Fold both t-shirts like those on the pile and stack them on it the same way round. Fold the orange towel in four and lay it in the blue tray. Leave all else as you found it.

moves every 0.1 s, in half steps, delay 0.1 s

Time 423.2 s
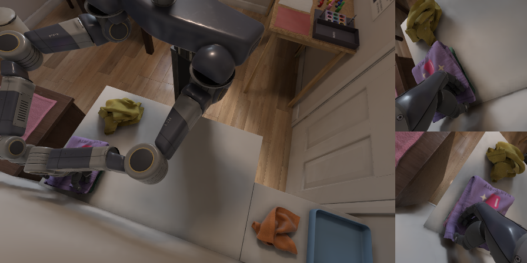C566 R371691285481581445535558573025t515527624i521568625m504568625r487567622l472569610e369616366 L401691276485581443489442420025t515472624i521432625m504432625r488433622l472431609e476620279

R498502486491500502500t500504500r500496500l501496500 L498502489491500502500t500496499i500502500r500504500l500504500
Rt500499500r500501500l500501500 Lt500501500i500501500r500499500l500499500
L501500499497500500500
hold
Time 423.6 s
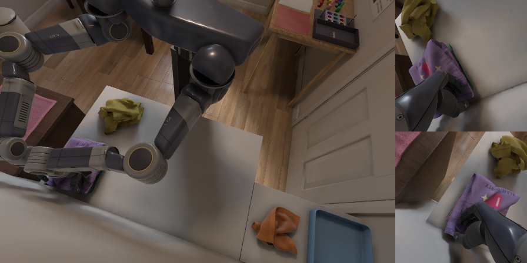C566 R370692283480579442534561571023t515528624i521566625m504566625r488566622l472568610e369617366 L400692274484578440489438422023t515471624i521434625m504433625r488434622l472432609e476619280

hold
Lt500501500
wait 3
R501488499i500499501 L503486500
R501472501t500499500i500501501m500501500r500501500l500501500 L503472503t500501500i500499500m500499500r500499500l500498500
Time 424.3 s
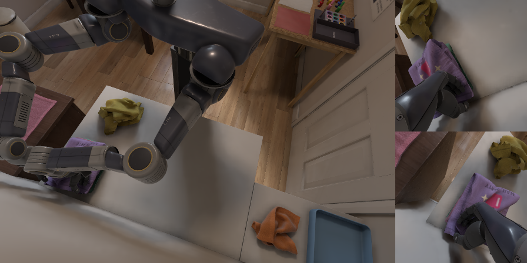C566 R370691283480579442534561571024t515527624i521567625m504567625r488567622l472569610e369616366 L400691274484578440489438422024t515473624i521434625m504433625r488433622l472432609e476619280

R505454512 L505454512
R509444524t500498500i500502499m500502500r500502500l500502500e489466518 L512442522503498500500t500502500i500498500m500498500r500497500l500497500e506468492
R509450546504508499500e486462529 L527452535508488500500i500498500r500498500e516472488
R508464565510518496500t500498500i500502500m500502500r500502500l501503500 L542470543516476499500t500503500i500497500m500498500r500497500l500498500
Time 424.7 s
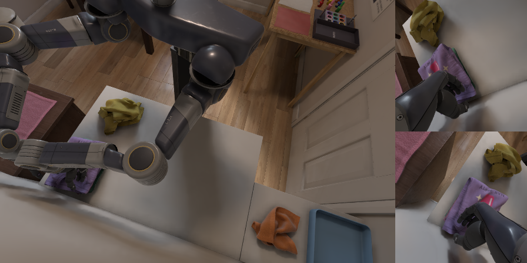C566 R371681288479580443536560571027t515526624i521568625m504568625r488569622l472570610e367609371 L403681278486580441492440420028t515475624i521432625m504431625r487431622l472429609e479613278

R507472572512522495500 L547480546518470499500
R507476572512522495500t500498500i500502500m500502500r500502500l500502500 L547482546520470498500t500503500i500497500m500498500r500498500l500498500
R507474570512522495500e487480545 L549482548520472498500m500498500e535498485
R507474570512522492500t500497500i500502500m500502500r500502500l500502500e490476542 L550480549520472498500t500503500i500498500m500497500r500497500l500497500e538496485
